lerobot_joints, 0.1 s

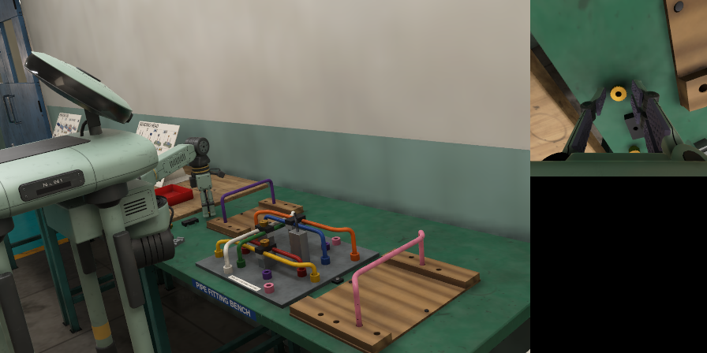R joints -77 98 86 62 85 98 37, 679 459 20, 0 0 -100, -39 -92 0, 41. Torso joints 603. Base. Camera -290 -1213 652, 58 77 -27, 77 -62 -13
{"j1.pos": -76.8, "j2.pos": 97.8, "j3.pos": 85.7, "j4.pos": 62.2, "j5.pos": 84.9, "j6.pos": 97.6, "j7.pos": 36.9, "grip.pos": 34, "t1.pos": 602.5, "forward.pos": 0.0, "left.pos": 0.0, "turn_left.pos": 0.0}

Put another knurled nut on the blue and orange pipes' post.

{"j1.pos": -77.0, "j2.pos": 97.5, "j3.pos": 85.8, "j4.pos": 62.5, "j5.pos": 85.1, "j6.pos": 97.2, "j7.pos": 36.8, "grip.pos": 34, "t1.pos": 602.6, "forward.pos": 0.0, "left.pos": 0.0, "turn_left.pos": 0.0}
